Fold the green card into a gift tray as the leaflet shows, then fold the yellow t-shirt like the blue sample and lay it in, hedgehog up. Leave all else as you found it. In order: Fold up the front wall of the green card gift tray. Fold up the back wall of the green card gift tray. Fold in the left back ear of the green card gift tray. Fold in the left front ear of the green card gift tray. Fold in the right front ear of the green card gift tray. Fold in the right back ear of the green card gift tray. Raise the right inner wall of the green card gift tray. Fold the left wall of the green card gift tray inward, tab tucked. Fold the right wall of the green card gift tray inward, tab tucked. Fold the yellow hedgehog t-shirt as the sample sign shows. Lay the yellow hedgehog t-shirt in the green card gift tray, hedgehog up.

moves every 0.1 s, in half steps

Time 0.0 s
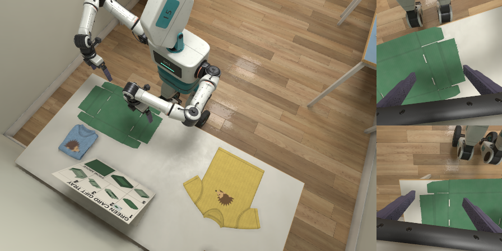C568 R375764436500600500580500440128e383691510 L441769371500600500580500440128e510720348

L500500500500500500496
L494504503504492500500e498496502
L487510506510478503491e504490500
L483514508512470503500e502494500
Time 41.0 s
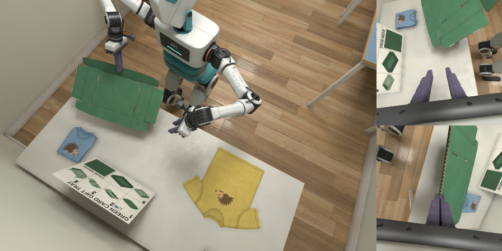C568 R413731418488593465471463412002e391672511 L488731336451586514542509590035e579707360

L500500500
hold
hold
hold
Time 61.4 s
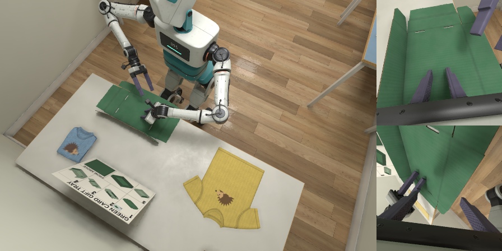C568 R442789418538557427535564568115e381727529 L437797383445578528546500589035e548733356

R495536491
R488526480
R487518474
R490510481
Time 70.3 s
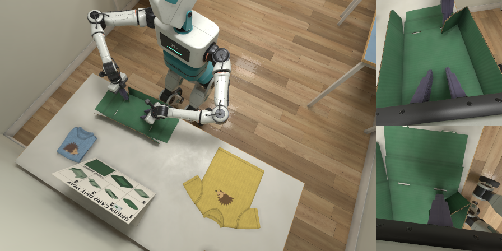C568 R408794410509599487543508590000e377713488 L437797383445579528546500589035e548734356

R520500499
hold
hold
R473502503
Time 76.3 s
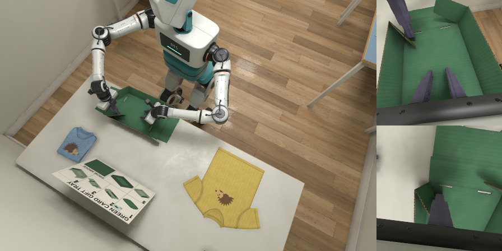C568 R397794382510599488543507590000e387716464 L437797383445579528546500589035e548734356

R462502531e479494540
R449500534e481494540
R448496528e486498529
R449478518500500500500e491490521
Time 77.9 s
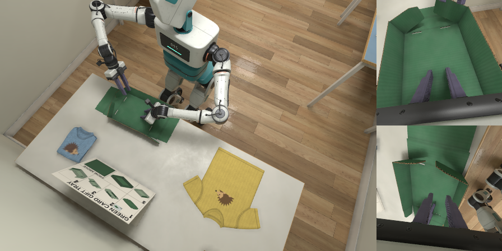C568 R415774411525588459540530587034e376713509 L437797383445579528546500589035e548734356

R573518543483494490500e506516561
R569526543485494490500e507516559
R562534540487496490500e508520549
R540540517493498493500e504516519
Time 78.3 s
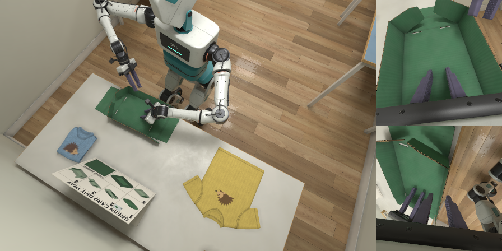C568 R429780420531581450539537584034e378717522 L437797383445579528546500589035e548734356

R517540490
R507540479
R507540479500500500500
R507540479
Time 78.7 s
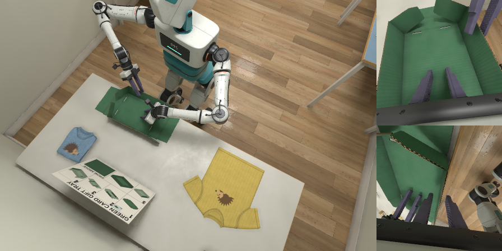C568 R431789416532580450539537584034e377720517 L437797383445579528546500589035e548734356

R507538479
R503524488
hold
R498500500
hold
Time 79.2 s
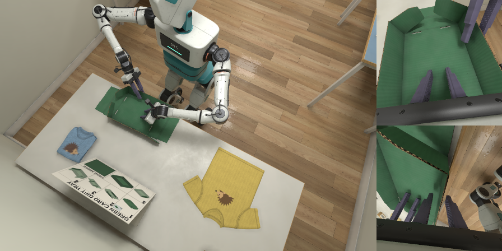C568 R432793414532580450539537584034e376722513 L437797383445579528546500589035e548734356

R498500500500500500466
hold
hold
hold
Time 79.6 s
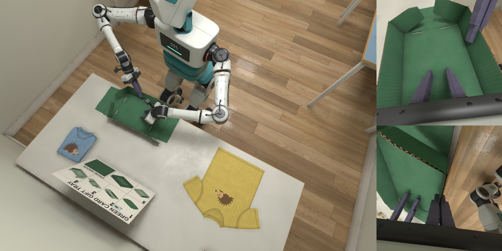C568 R432793414532580450539537584002e376722513 L437797383445579528546500589035e548734356

R500500498
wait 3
R500504498 L513482494
R500506498 L524454483499500496492
L525442461493498491500
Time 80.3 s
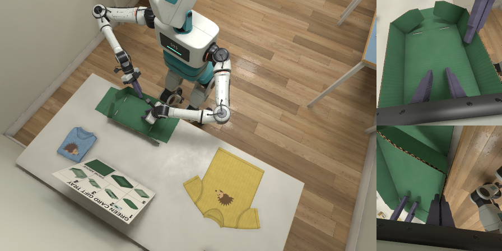C568 R432793413532580449539538584002e376723513 L439792381446579528546500589035e550731355

R500506502 L527454443490496485483
L529460433488496482500
L529462431488496480492
L527462431488496480500
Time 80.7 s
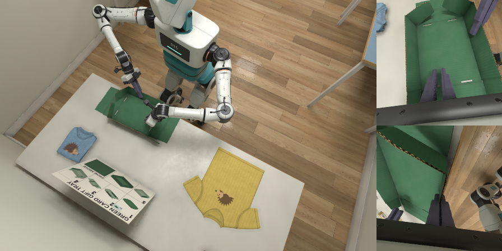C568 R432793413532580449539538584002e376723513 L446782368456588519543502590010e551723354

L525466431488496482500
L515482425488498484500
L502498420490498487496
L496506419492496487500
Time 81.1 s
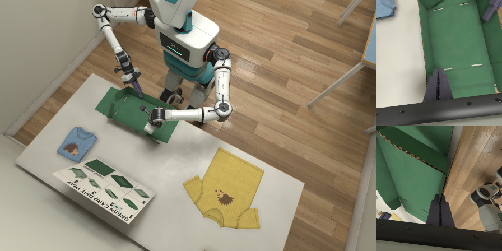C568 R432793413532580449539538584002e376723513 L449778351466593511542504591003e546718354

L496508417492496487495
L496508417490498487500
L496510423489498489500
L498530453
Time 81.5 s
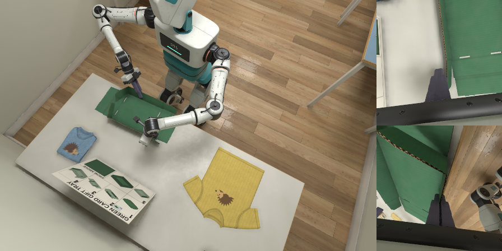C568 R432793413532580449539538584002e376723513 L448780334475597505541506591000e536716355

L500552486
L502564500
L502560502
L500536502
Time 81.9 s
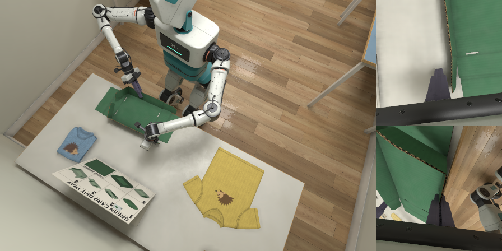C568 R432793413532580449539538584002e376723513 L449792332476597504540507591000e535722355

L500512500
hold
L500500500
L502500502
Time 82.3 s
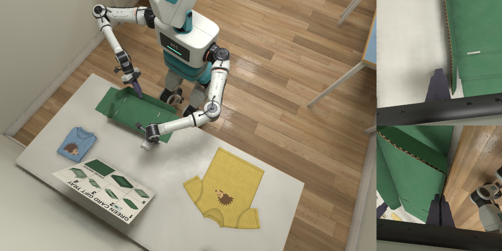C568 R432793413532580449539538584002e376723513 L449793332475597504540507591000e536723355

L518500514e523490495
L535500527
L538500535
L531500540
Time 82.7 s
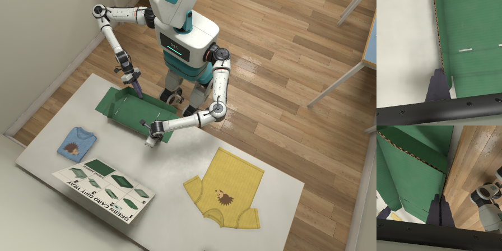C568 R432793414532580449539538584002e376723513 L454793337475597503540508591000e544721354

L525502545
L518502549
L510502548
L502500545
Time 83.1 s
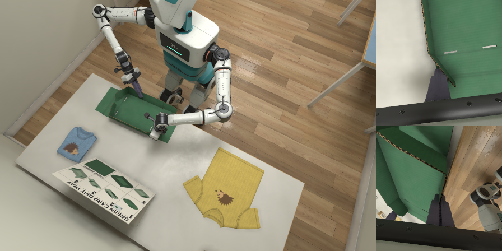C568 R432793414532580449538538584002e376723513 L458793347475597503540508591000e550721354

L493500541
L485500540
L477502537
L470502532
